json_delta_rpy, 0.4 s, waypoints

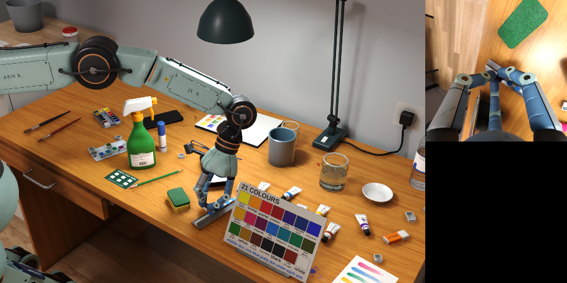R 274 -532 803, -42 13 -90, 86 -27 -44, 8, tips 0 -9 144, 13 4 146, -13 4 146. Base. Camera -486 -1078 1615, 68 47 -56, 56 -83 -1

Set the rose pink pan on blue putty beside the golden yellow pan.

{"arm": {"position": {"x": 86.5, "y": 31.4, "z": 25.7}, "rotation": {"roll": 1.4, "pitch": 5.9, "yaw": 24.2}, "grip": 0.00, "thumb": {"thumb_x": 0.0, "thumb_y": -0.5, "thumb_z": 0.1}, "index": {"index_x": -6.9, "index_y": -0.4, "index_z": -2.6}, "middle": {"middle_x": 7.0, "middle_y": -0.2, "middle_z": -2.6}}, "base": {"forward": -0.1, "left": -0.1, "turn_left": 0.0}}
